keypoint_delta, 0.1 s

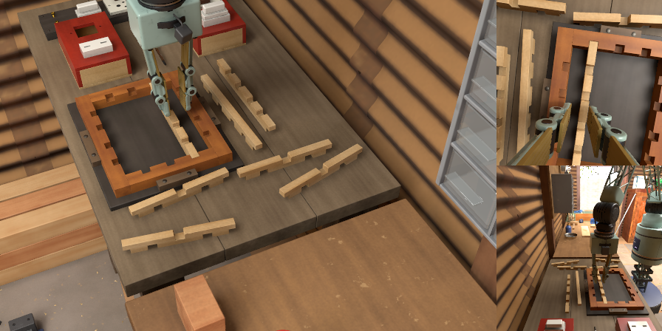R -159 877 1077, 1 100 1, -91 1 -42, 31. Camera 955, -1 70 71, 100 1 0

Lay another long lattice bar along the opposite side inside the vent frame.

R535481524499501498499500497
